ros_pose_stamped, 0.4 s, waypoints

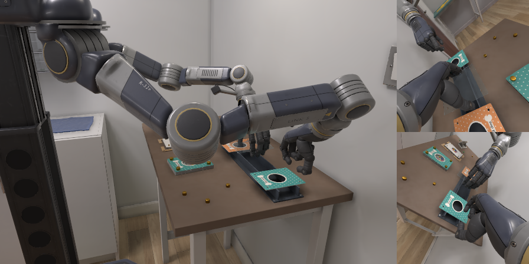R 560 -318 91, 0 0 -100, 0 100 0, 17, tips 17 24 106, 17 69 108, 6 43 74, -10 41 66, -22 39 59. L 532 -107 71, -5 -1 -100, -1 100 -1, 88, tips 15 4 124, 21 -99 126, 4 -99 126, -12 -98 122, -27 -95 106. Base. Camera 166 -839 416, 25 90 -34, 96 -27 -1
right_pose: {position: {x: 0.5605, y: -0.3179, z: 0.0914}, orientation: {x: -0.001, y: 1.000, z: 0.000, w: 0.001}}
right_gripper: {position: 0.0170}
right_thumb: {thumb_x: 0.0167, thumb_y: 0.0244, thumb_z: 0.1063}
right_index: {index_x: 0.0170, index_y: 0.0694, index_z: 0.1075}
right_middle: {middle_x: 0.0058, middle_y: 0.0434, middle_z: 0.0740}
right_ring: {ring_x: -0.0096, ring_y: 0.0407, ring_z: 0.0656}
right_little: {little_x: -0.0215, little_y: 0.0393, little_z: 0.0594}
left_pose: {position: {x: 0.5321, y: -0.1067, z: 0.0706}, orientation: {x: 0.004, y: -1.000, z: 0.005, w: 0.025}}
left_gripper: {position: 0.0875}
left_thumb: {thumb_x: 0.0154, thumb_y: 0.0036, thumb_z: 0.1245}
left_index: {index_x: 0.0208, index_y: -0.0986, index_z: 0.1255}
left_middle: {middle_x: 0.0042, middle_y: -0.0994, middle_z: 0.1257}
left_ring: {ring_x: -0.0125, ring_y: -0.0979, ring_z: 0.1217}
left_little: {little_x: -0.0274, little_y: -0.0952, little_z: 0.1065}
base: {forward: 0.0000, left: 0.0000, turn_left: 0.000}

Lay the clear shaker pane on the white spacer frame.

right_pose: {position: {x: 0.5604, y: -0.3173, z: 0.0917}, orientation: {x: -0.001, y: 1.000, z: 0.000, w: 0.001}}
right_gripper: {position: 0.0172}
right_thumb: {thumb_x: 0.0166, thumb_y: 0.0242, thumb_z: 0.1063}
right_index: {index_x: 0.0168, index_y: 0.0694, index_z: 0.1075}
right_middle: {middle_x: 0.0057, middle_y: 0.0434, middle_z: 0.0741}
right_ring: {ring_x: -0.0096, ring_y: 0.0408, ring_z: 0.0649}
right_little: {little_x: -0.0213, little_y: 0.0391, little_z: 0.0590}
left_pose: {position: {x: 0.4790, y: -0.0298, z: 0.0692}, orientation: {x: 0.004, y: -1.000, z: 0.005, w: 0.027}}
left_gripper: {position: 0.0866}
left_thumb: {thumb_x: 0.0152, thumb_y: 0.0025, thumb_z: 0.1249}
left_index: {index_x: 0.0208, index_y: -0.0980, index_z: 0.1256}
left_middle: {middle_x: 0.0041, middle_y: -0.0998, middle_z: 0.1249}
left_ring: {ring_x: -0.0132, ring_y: -0.0979, ring_z: 0.1218}
left_little: {little_x: -0.0273, little_y: -0.0961, little_z: 0.1062}
